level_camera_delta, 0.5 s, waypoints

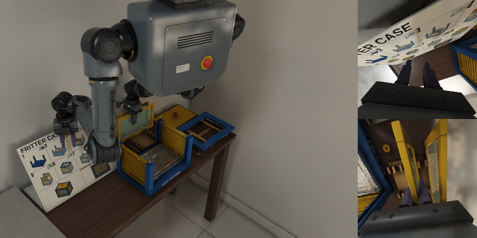R -170 1066 1501, 0 100 0, -73 0 68, 12. L -402 946 1138, 0 100 0, 97 0 25, 32. Base. Camera 1195, 4 57 82, 100 -7 0

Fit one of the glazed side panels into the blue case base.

R511364483500500499496 L500500500 B500500500
